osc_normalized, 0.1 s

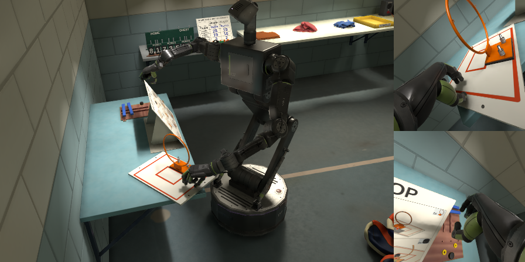R 276 -593 929, 11 -17 -98, 60 -78 20, 17, tips 17 25 107, 17 69 108, 6 44 74, -10 40 66, -21 39 60. L 630 136 738, 26 -31 -91, -57 71 -41, 29, tips 14 -25 124, 24 -69 125, 6 -70 125, -10 -40 66, -22 -39 59. Base. Camera 1428 1037 1724, -59 -62 -51, -70 71 -6

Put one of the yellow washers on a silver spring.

[-0.079, -0.031, -0.120, 0.008, 0.031, -0.012, 0.65, 0.000, 0.000, 0.000, 0.000, 0.000, 0.000, 0.000, 0.000, 0.000, 0.000, 0.000, 0.000, 0.000, 0.000, 0.000, 0.000, 0.000, 0.000, 0.000, 0.000, 0.000, 0.12, 0.000, 0.000, 0.000, 0.000, 0.000, 0.000, 0.000, 0.000, 0.000, 0.000, 0.000, 0.000, 0.000, 0.000, 0.000, 0.000, 0.000, 0.000]
